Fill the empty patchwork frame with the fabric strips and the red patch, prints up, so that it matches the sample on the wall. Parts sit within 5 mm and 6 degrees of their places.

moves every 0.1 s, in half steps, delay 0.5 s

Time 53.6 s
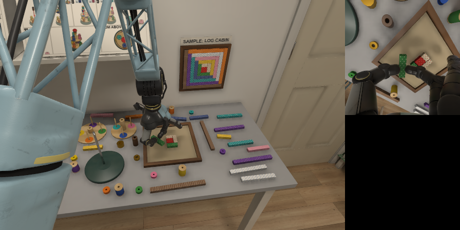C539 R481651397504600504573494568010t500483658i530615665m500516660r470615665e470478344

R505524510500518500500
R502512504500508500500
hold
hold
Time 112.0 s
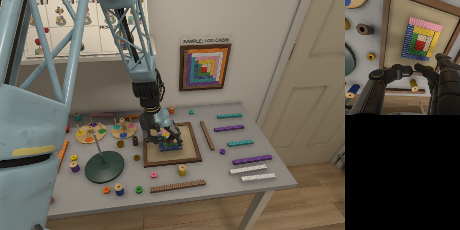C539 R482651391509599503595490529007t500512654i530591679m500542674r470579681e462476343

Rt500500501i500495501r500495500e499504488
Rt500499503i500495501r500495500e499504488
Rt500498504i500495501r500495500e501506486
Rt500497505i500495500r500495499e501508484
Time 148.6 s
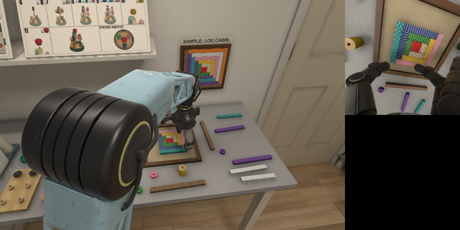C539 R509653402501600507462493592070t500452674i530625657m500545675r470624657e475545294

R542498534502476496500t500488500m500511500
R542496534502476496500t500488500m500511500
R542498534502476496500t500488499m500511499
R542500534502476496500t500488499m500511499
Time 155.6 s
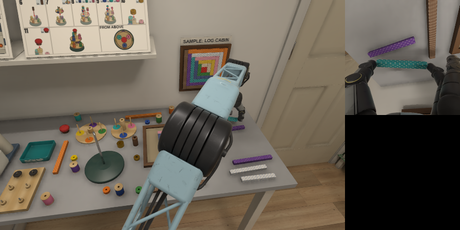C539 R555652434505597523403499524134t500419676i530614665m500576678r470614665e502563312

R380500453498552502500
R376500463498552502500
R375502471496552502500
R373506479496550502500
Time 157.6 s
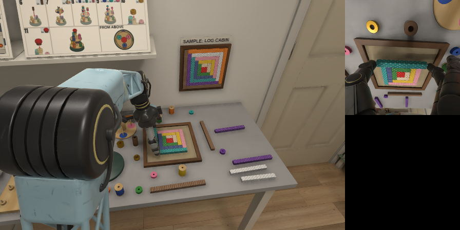C539 R476658405520598504485499599134t500419676i530614665m500576678r470614665e461544296

R504502500
hold
hold
hold
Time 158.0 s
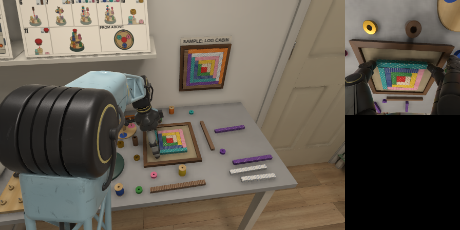C539 R477662405518598504485499599134t500419676i530614665m500576678r470614665e462545297

Rt500501500m500498500
R500502500t500499500m500499500
Rm500501500
Rt500499500
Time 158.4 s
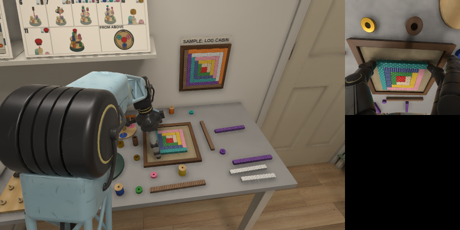C539 R478662405518598504485498599134t500419676i530614665m500576678r470614665e462545297

Rt500499500m500501500
Rt500499500m500501500
Rt500496500i500501500m500505500r500501500
Rt500496500i500505496m500507500r500505496
Ri500507494r500507494
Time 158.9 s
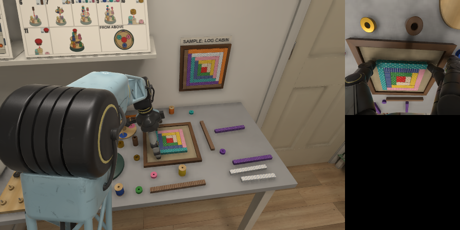C539 R478662405518598504485498599137t500417676i530614665m500577678r470614665e462545297

Ri500508493r500507494
Ri500509492r500506495
Rr500504497
hold
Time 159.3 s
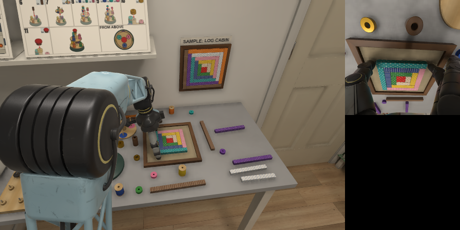C539 R478662405518598504485498599146t500414676i530616664m500583678r470616664e462545297

Ri500505496
hold
Ri500502498
hold
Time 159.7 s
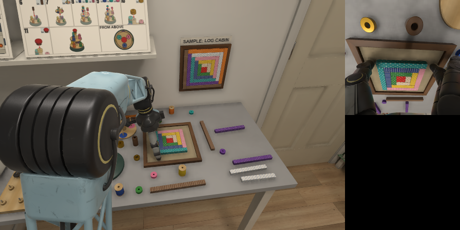C539 R478662405518598505485498599149t500412676i530621660m500585678r470624657e462545297

hold
hold
hold
R502488498
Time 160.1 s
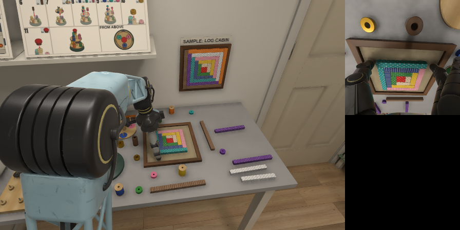C539 R478662405518598504485498599149t500412676i530624657m500585678r470625657e462545297

R506466496500502500500
R527448487500512504500
R559438475498526508500
R590444463497540510500
R609458456499548512500
R619472450501552514500
R623482451503554514500
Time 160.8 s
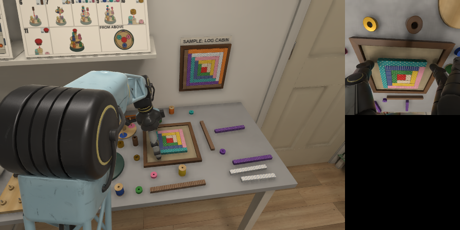C539 R480656404518598504489498599149t500412676i530624657m500585678r470625657e462543294

R623488449503554514500
R621494448505554512500
R621498448505554510500
R621500446507552510500
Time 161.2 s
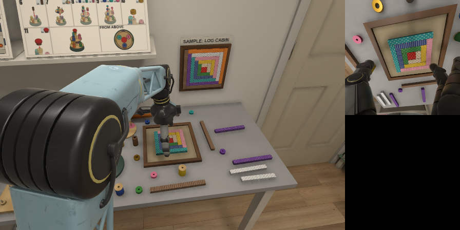C539 R498647396510599500517499598149t500412676i530624657m500585678r470625657e466542288

R623502447509552511500
R621504446510552509500
R619510448512552509500
R619514446512554507500
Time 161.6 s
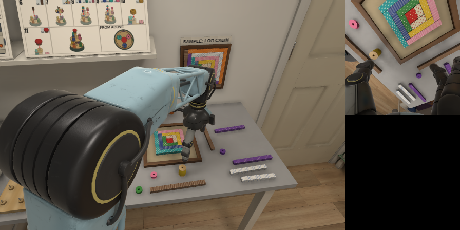C539 R525645385500600501556499583149t500412676i530624657m500585678r470625657e473542286

R615520448512552505500
R605532454512546503500
R584540462510536501500
R551544477506522500500e519510513
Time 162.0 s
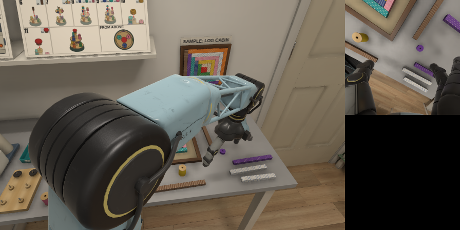C539 R551645374494599509584500555149t500412676i530624657m500585678r470625657e480543286

R523536489504512500500e507506516
R506520496
R500504500500500498500
hold
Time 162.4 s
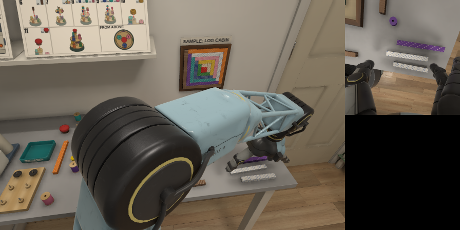C539 R576652362495598520598501518149t500412676i530624657m500585678r470625657e489546287

hold
hold
R500512500
R500524500500500498500
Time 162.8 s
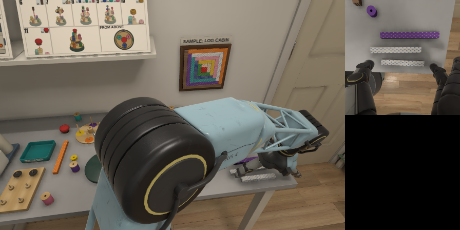C539 R580657361496597522599501513149t500412676i530624657m500585678r470625657e490547289

R500530502
R500524500
R500520500
R500512500
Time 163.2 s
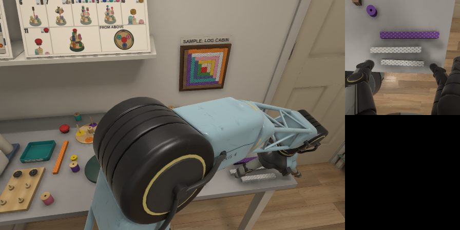C539 R579657361497598522599500513149t500412676i530624657m500585678r470625657e490547289

hold
hold
hold
Rt500504500m500496500
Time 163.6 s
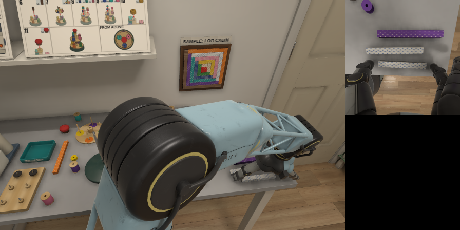C539 R580663361497598522599500513149t500412676i530624657m500585678r470625657e491548290

Rt500505500m500494500
Rt500505500m500494500
Rt500503500m500495500
Rt500503500m500495500
Rm500495500
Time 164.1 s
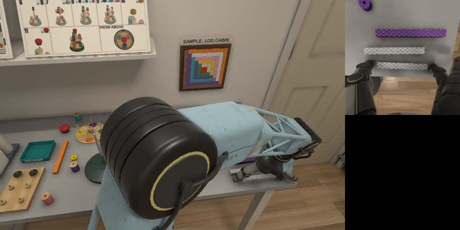C539 R579664361497598522599500513147t500413676i530624657m500584678r470625657e491548291

Rt500501501i500499501m500496501r500499501
Ri500495504r500497503
Rt500504501i500494505m500494501r500496504
Ri500494505m500495501r500496504
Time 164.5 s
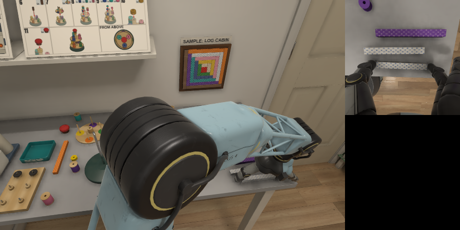C539 R579664361497598522599500513135t500418676i530624657m500576678r470625657e491548291

Ri500494505
hold
Ri500497502r500499501
R498488502r500498502
R492470506
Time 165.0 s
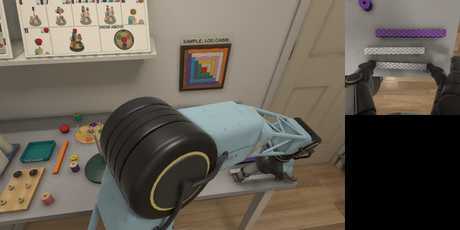C539 R579664361497598522599500513134t500418676i530619662m500575678r470621661e491548291

R471456520i500499501r500499500
R444454543
R419460560r500499500
R406472569r500496503
